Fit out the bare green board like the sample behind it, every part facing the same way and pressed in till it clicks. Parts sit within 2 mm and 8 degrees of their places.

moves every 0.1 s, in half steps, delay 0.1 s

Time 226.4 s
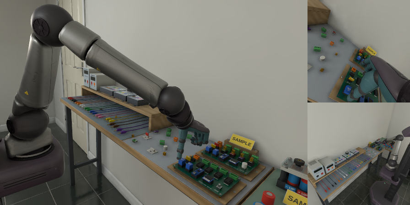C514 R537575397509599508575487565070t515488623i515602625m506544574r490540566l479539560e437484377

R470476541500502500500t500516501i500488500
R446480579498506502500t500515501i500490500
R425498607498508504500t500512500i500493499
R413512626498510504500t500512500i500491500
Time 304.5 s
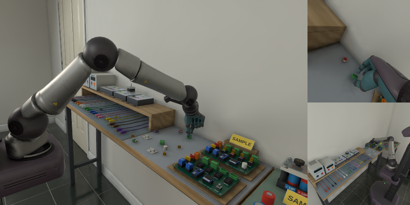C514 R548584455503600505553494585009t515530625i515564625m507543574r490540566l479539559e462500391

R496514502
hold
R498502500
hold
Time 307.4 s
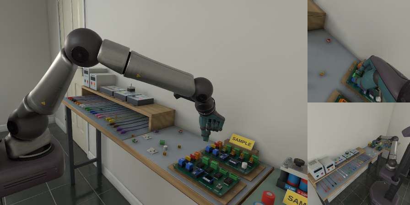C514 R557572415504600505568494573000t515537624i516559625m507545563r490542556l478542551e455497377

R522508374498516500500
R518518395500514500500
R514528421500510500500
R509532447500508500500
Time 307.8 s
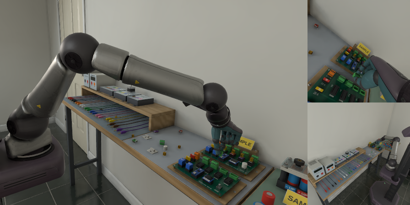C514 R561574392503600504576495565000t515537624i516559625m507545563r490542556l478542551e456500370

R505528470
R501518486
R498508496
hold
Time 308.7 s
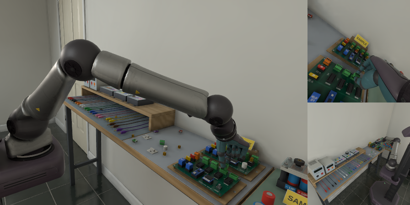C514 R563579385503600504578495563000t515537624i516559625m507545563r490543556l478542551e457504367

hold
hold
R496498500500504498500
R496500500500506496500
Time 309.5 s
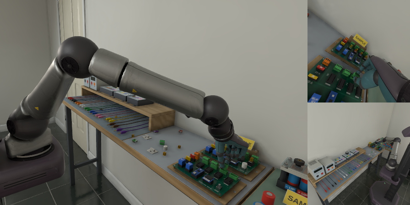C514 R563580385506600503580493559000t518537624i516559625m507545563r490543556l478542551e456502367

R498504500
hold
R496502500
R496504502
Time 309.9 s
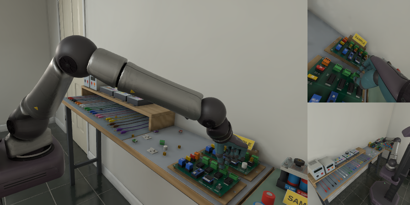C514 R563580384508600503581492558000t517537624i516559625m507545563r490543556l478542551e455502367

hold
hold
hold
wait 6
R496498500t501527488
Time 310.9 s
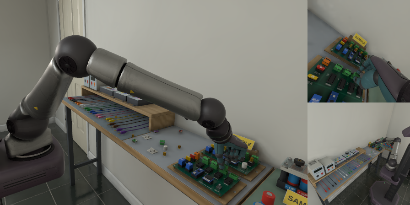C514 R563581384508600503581491558000t517537624i516559625m507545563r490543556l478542551e455502367

R496494500
hold
R498494500
R498496500498496500500
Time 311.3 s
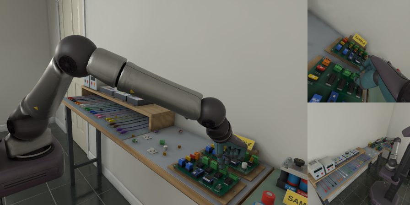C514 R562580384508600503581492558000t516537624i516559625m507545563r490543556l478542551e455502367

R498496500498490500500
R498498502498488500500
R498498500498486500500
R498498500498486500500
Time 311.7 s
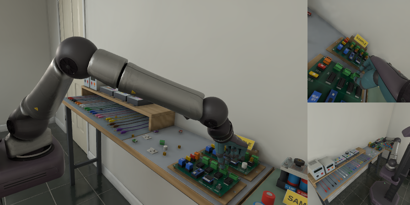C514 R563580384507600503578492562000t516537624i516559625m507545563r490543556l478542551e455503366

R498498500498488500500
R498498500500492500500
hold
R498500500
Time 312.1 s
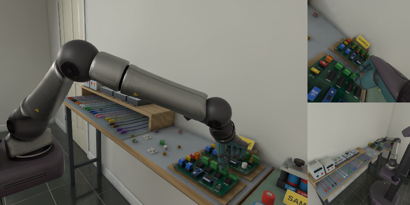C514 R563580384507600503573493568000t516537624i516559625m507545563r490543556l478542551e457504365

R498504502
R498506502
R496508500500500502500
hold
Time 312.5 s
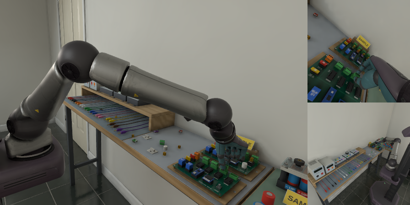C514 R563581384507600503573493568000t515537624i516559625m507545563r490543556l478542551e457505365

R498506500
R498506500
R496506502
hold
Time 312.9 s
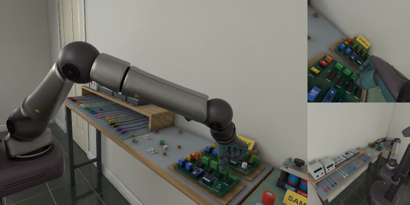C514 R563581384507600503573493568000t515537624i516559625m507545563r490543556l478542551e457505365

R494508499
hold
R496508498
hold
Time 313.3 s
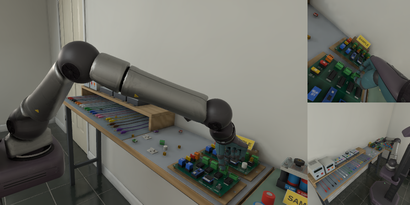C514 R563581384507600503573493568000t515537624i516559625m507545563r490543556l478542551e457505365

R496510500
R496516500
R494522499
R494528499
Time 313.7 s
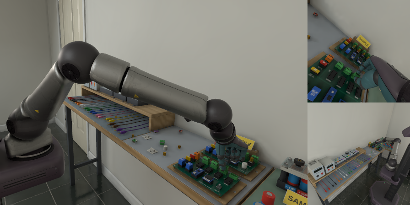C514 R563581384507600503573493568000t515537624i516559625m507545563r490543556l478542551e457505365

R494534499500498504500
hold
hold
hold
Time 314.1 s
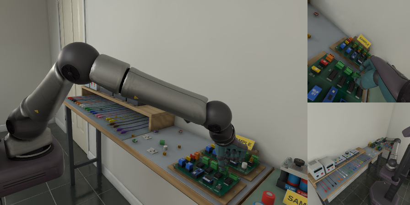C514 R563582384507600503573493568000t515538624i516559625m507545563r490543556l478542551e458506365

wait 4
R498512500498500502500
R498498502498500500500t503520492i504478491
R498496502t501507498i501492498
R498498502t499499500i499501500
Rt499497500i498503500
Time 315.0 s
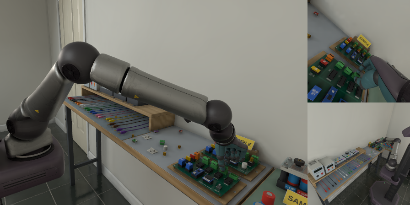C514 R563582384507600502573493568000t516537624i517560626m507545563r490543556l478542551e457505365

hold
hold
hold
Rt500498500m500500503r500498503l500499503
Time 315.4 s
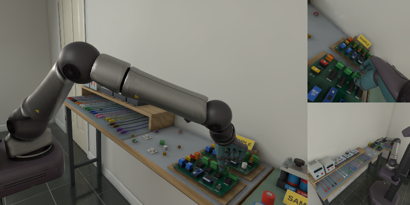C514 R563582385507600502573493568004t515535624i515563626m507545563r490543556l478542551e457505365

Rt500497500m500500505r500497504
Rm500497506r500498507l501498506
Rm499499506
Rm499500505r500500504l500500503
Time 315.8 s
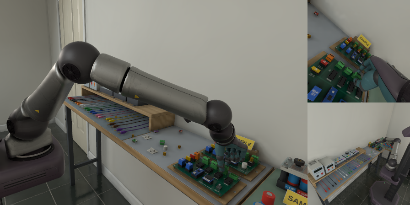C514 R563582385507600502573493568006t515532624i515563626m507544568r490540561l478540555e457505365

Rl500500502
R498498500m500500502r500500502
R498496500m500500502
R498488500l501500501
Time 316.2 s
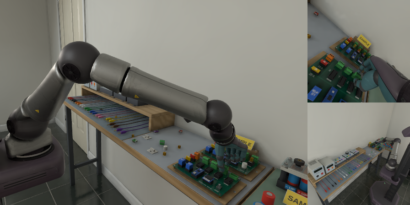C514 R563582385507600502573493568006t515532624i515563626m506543573r490540565l478539559e457505365

R498478500
R498474500
R498476500t500503501i501493500
R500484502500502504500
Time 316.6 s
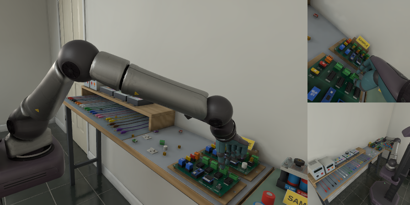C514 R563579384507600502573493568006t515532624i515563626m506543574r490540566l479539559e457504366

R502490504499506506500t500504500i501493499
R504496504499506508500t500506500i501493500
R502498504499504506500t500506500
Rt500505500i500496500
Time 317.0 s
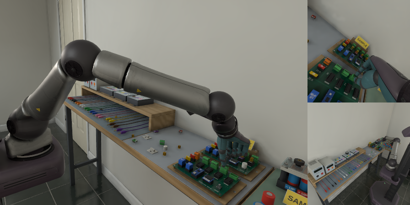C514 R563577385503600502575496566000t515537625i516554626m506543574r490540566l479539559e458504367

hold
Rt501506498i501493498m500500499r500500499l500500499
Rt501511496i502489496m500500497r500500497l500500497
Rt501509497i502490497l501500497
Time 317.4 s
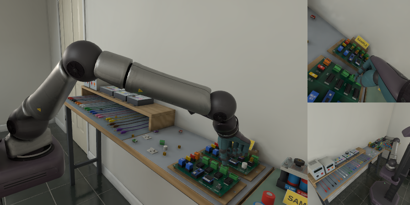C514 R563577385502600502575497566000t515540625i517551626m506543574r490540565l479539559e458504368

Rt501505498i501495498m500500497r500500497
Ri501496499m500500497r500500497l500500498
Rt501504498m500500497r500501498l500501498
Rm500501498r500501498
Rr500501499
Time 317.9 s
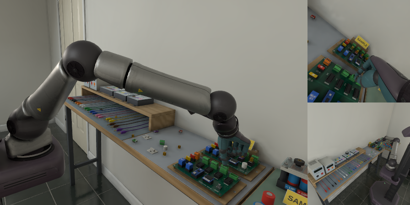C514 R563577385502600502575497566000t515540624i517552626m506543569r490540561l479540555e458504368

R496502500
R496504500
R496504500i500497499
R498504500
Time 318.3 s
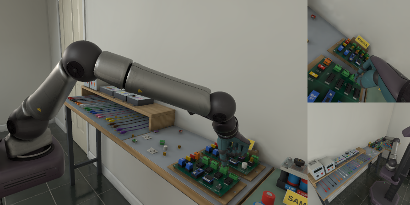C514 R563578385502600502575497566000t515540624i518551625m506544568r490541560l479540554e458504368

R498504500
R496506500i500496499
R496510500500500502500
R496516500
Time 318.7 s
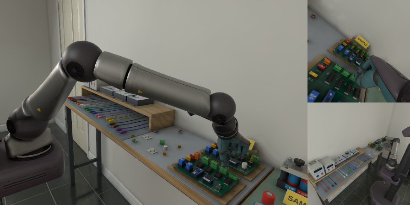C514 R563578385503600502575497566000t515540624i517551626m506544568r490541560l479540554e458505368

R496522500t501505499i501495498
R494526499
R494530499500500502500
R494534499500500504500t501506499
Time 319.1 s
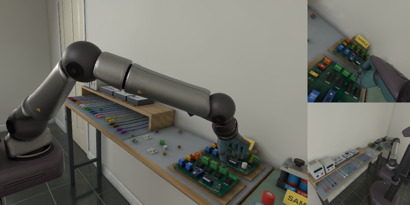C514 R563579385503600502576497565000t515540624i517551625m506544568r490541560l479540554e459505368

hold
hold
hold
R500510500500500500500
R502496502
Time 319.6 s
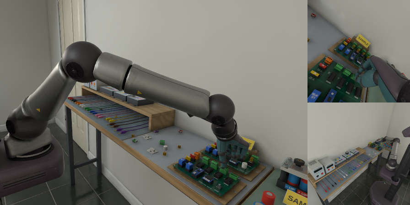C514 R563580385502600502576497565000t515541624i517552626m506544568r490541560l479540554e459505368

R502492502
hold
hold
hold
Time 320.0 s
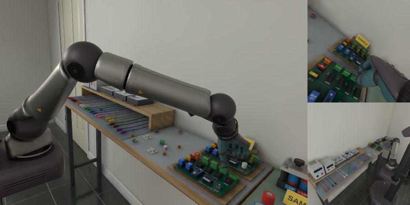C514 R563579385502600502576498565000t515541624i517552625m506544568r490541560l479540554e459505368

hold
R485484513500496498500
R469474529500490498500t500501499i500499499m500499502r500500502l500500501
R444476559500480498500t500494500i499506500m500499504r500499503l500500503
R421488585500470500500t500490500i498512500m500500505r500498504
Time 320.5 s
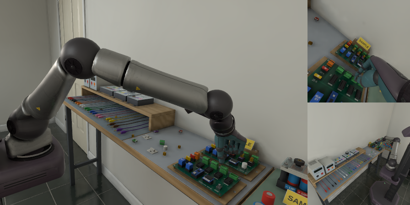C514 R560576388503600502573497568000t515540624i517552625m506544569r490541561l479540555e457503368

R406500603502464500500t500490500m500499503r500499503
R399504609502462500500m500500502r500500502l500500502e458464502
R397506608502462500500m500500501e460468502
R397506608500462500500r500500501l500499501
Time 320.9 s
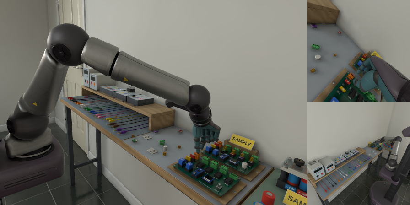C514 R545576406502600503557496582008t515530624i515563625m506543574r490540565l478540558e449495369

R401504605500464500500r500500501
R406504599502466500500l500499501
R415504590502468500500
R424504579502472500500
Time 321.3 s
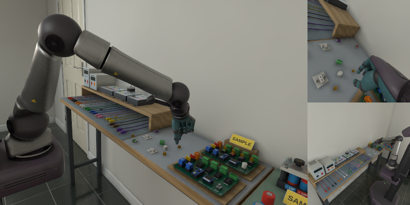C514 R528577424502600504538496592009t515529624i515564625m506544574r490540566l478539559e444490371

R440508562502478500500
R453512548502482500500
R471514529
R484514517
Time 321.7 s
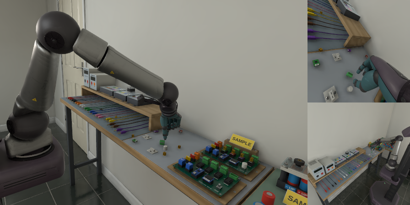C514 R518579435502600504525495597009t515529624i515564625m506544574r490540566l478539560e442489373

R493510505500498500500
hold
hold
hold
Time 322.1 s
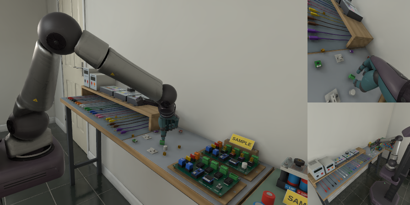C514 R517581436501600504524495597009t515529624i515564625m506544574r490540566l478539560e442489373

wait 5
R494510501502498500500
R490520501
R490524501504498500500
R492522499
R496518500
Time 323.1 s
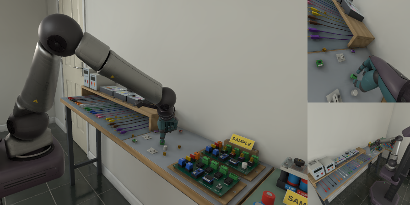C514 R516584437501600506523494597009t515529624i515564625m506544574r490540566l478539560e444490372

R496514500500500500500
R498508500
hold
hold
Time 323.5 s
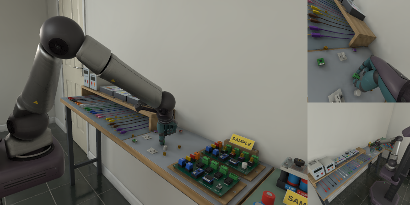C514 R515587437501600506523494597009t515529624i515564625m506544574r490540566l478539560e445491371

Rt500504500i500495500
hold
Rt500504500i500495500
Rt500504500i501494500
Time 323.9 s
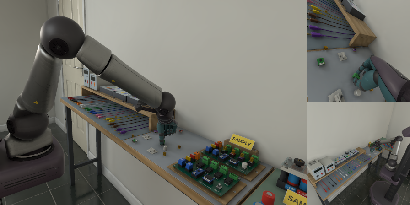C514 R515587437501600506523494597004t515533624i516560626m506544574r490540566l478539560e445492371

Rt501500500i500498500
Rt501510497i502489496m500500499r500500499l501500499
Rt502520492i504480491m500500497r500500497l501500497
Rt503528488i505474487
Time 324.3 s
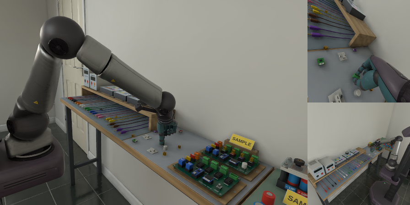C514 R515587437501600506523494597002t515533624i516557625m506544573r490540566l479539559e445492371

Rm500500497r500500497l501500497
Ri503474487m500500497r500500497l501501497
Rt506526489m500500497r500500497
Rm500500497r500500497l500500498
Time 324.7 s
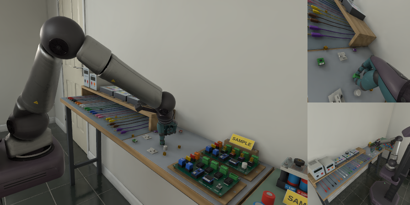C514 R515587437501600506523494597000t513535624i516556625m506544569r490540561l479540555e445492371

Rm500500497r500500497l500500498
hold
R498494498t505527488m500500497r500501498l500501498
R507476491500504500500
